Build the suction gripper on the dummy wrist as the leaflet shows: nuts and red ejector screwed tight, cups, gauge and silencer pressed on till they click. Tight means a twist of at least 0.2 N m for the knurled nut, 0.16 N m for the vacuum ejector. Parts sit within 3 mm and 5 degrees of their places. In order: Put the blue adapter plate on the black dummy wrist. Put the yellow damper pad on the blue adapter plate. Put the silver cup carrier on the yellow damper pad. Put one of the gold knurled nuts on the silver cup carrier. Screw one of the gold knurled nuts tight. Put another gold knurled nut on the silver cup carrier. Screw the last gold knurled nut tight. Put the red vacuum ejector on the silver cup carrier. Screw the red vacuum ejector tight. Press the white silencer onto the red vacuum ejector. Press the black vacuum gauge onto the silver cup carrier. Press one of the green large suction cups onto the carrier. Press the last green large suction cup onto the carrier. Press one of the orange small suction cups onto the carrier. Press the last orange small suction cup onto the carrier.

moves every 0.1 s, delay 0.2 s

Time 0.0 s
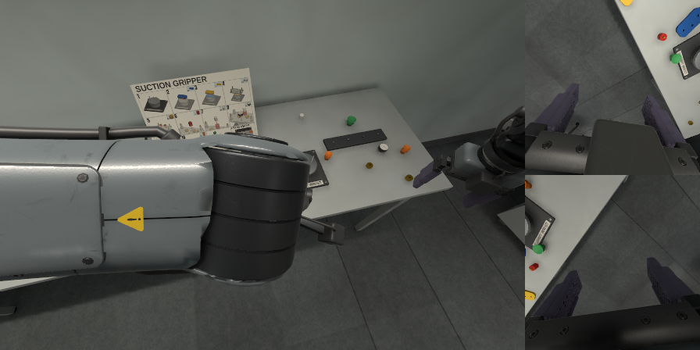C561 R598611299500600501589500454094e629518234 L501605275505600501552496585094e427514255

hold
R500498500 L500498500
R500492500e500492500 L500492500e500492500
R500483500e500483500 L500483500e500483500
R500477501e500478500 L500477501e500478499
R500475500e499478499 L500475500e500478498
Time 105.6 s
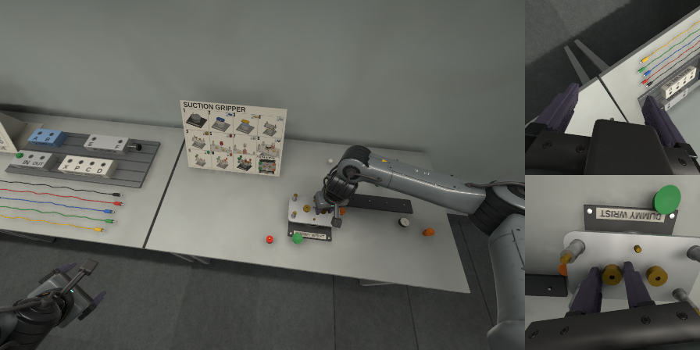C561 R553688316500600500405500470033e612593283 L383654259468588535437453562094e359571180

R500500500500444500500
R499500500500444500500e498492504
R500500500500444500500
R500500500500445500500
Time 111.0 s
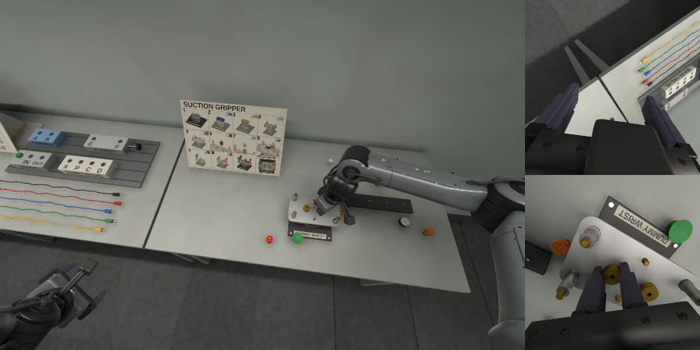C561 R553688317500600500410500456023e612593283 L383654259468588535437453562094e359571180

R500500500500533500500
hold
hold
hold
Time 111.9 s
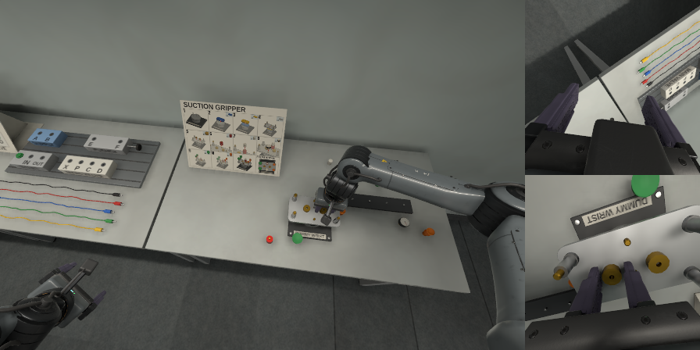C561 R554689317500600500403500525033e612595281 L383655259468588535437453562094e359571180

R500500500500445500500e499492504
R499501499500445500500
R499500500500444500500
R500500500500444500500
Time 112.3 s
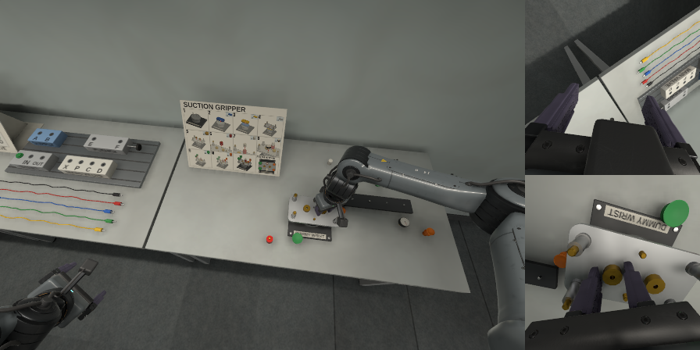C561 R553689317500600500408500460033e612593282 L383654259468588535437453562094e359571180

R500500500500445500500
R500500499500445500500e498491504
R499499500500444500500
R500500500500444500500
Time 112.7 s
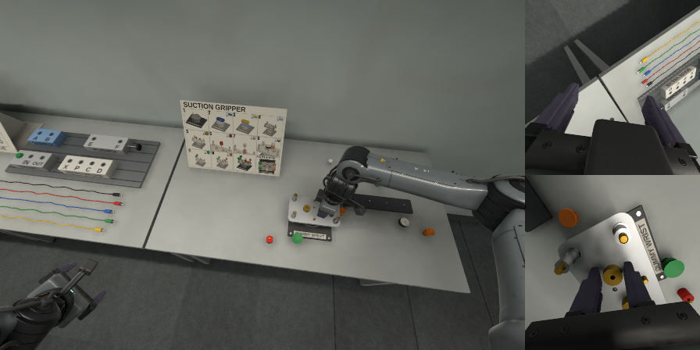C561 R553689316500600500479500402033e612590284 L383654259468588535437453562094e359571180

R501501499500445500500
R500500499500445500500
R500499500500444500500e498490504
R500499500500444500500
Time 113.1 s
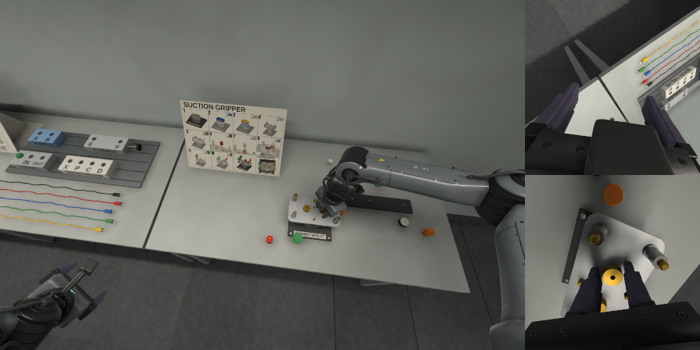C561 R553689316500600500550500414033e611588285 L383655259468588535437453562094e359571180

R501500500500445500500
R500501499500445500500
R500500500500444500500e497491504
R500499501500444500500
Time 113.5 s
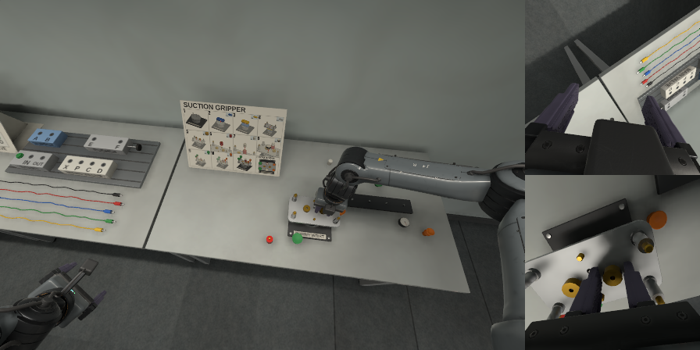C561 R554689316500600500598500480033e610585286 L383655259468588535437453562094e359571180

R501499501500445500500
R501500500500445500500
R500500500500444500500e496490504
R500500500500444500500
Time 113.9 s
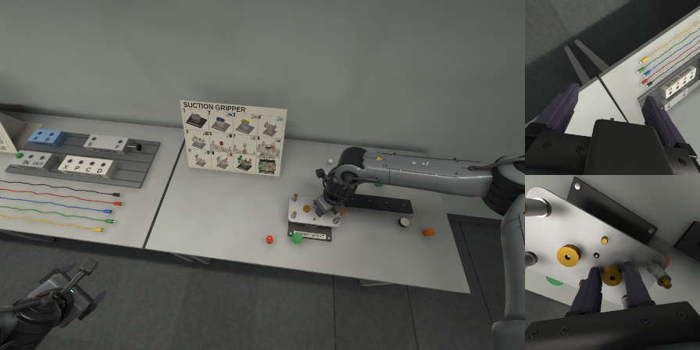C561 R554689316500600500573500569033e609580288 L383654259468588535437453562094e359571180

R500500501500445500500
R500500500499445500500
R500500500499445500500e495489504
R500500501500448500467
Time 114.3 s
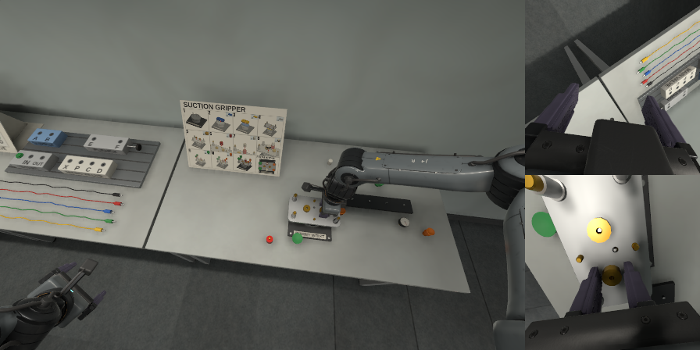C561 R554689316501600500497500600033e607576290 L383654259468588535437453562094e359571180

R500500500500467501500
R500500500
R500500500500499500500
hold
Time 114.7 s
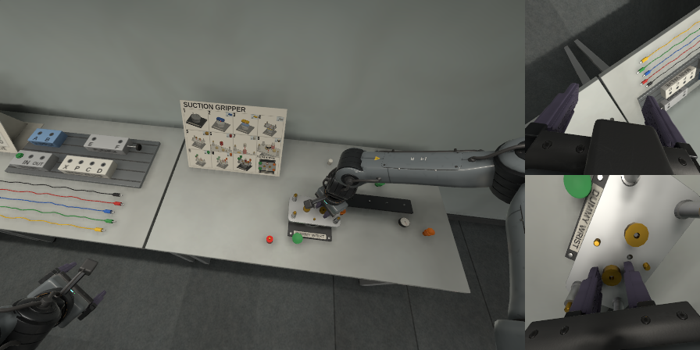C561 R554689316500600500449500586033e606573291 L383654259468588535437453562094e359571180

hold
hold
hold
hold
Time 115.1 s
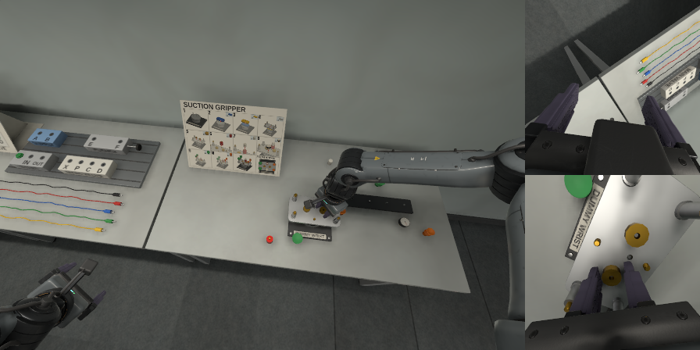C561 R554689316500600500450500586030e606573291 L383654259468588535437453562094e359571180

hold
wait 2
R500500501500524500500
R500500500500548500500
R500500500500557500500e504508497
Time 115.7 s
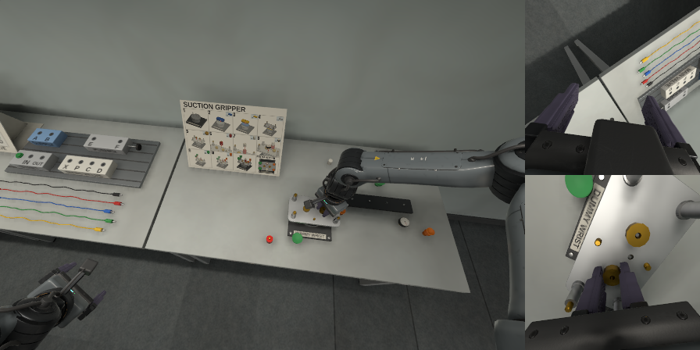C561 R554689316500600500454500589023e606574291 L383654259468588535437453562094e359571180

R500500500500557500500
R500500500500557500500
R500500500500557500500
R499500500500557500500
